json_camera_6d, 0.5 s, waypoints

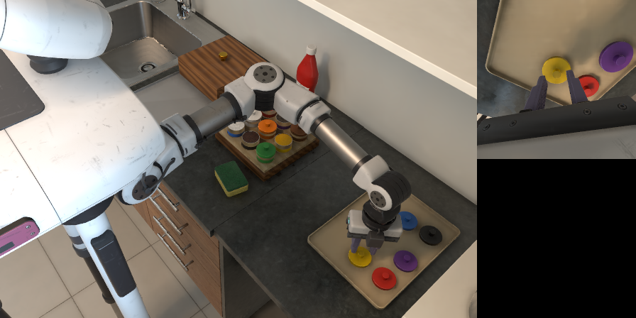R 300 213 1020, -1 67 74, 99 9 -7, 34. Base. Camera 951, 1 -67 -75
{"arm": {"position": [0.300, 0.213, 1.020], "rotation": [0.109, -0.739, 0.665, 0.994, 0.088, -0.065], "gripper": 0.034}, "base": [0.000, 0.000, 0.000]}

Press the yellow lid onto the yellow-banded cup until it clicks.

{"arm": {"position": [0.299, 0.222, 1.029], "rotation": [0.110, -0.738, 0.666, 0.994, 0.088, -0.067], "gripper": 0.034}, "base": [0.000, 0.000, 0.000]}
